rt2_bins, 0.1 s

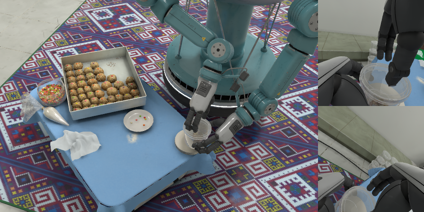R 437 -13 110, 1 0 -100, 95 -32 1, 48, tips 15 15 124, 21 78 126, 4 78 125. L 435 -3 40, -3 -78 -62, -100 3 0, 67, tips 15 -6 125, 22 -89 125, 4 -87 125. Camera 1102 39 851, -67 -18 -72, -28 96 2

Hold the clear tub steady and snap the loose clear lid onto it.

0 128 127 126 128 128 128 126 128 128 128 128 128 128 128 128 128 128 128 128 128 128 128 117 128 128 128 128 128 128 128 128 128
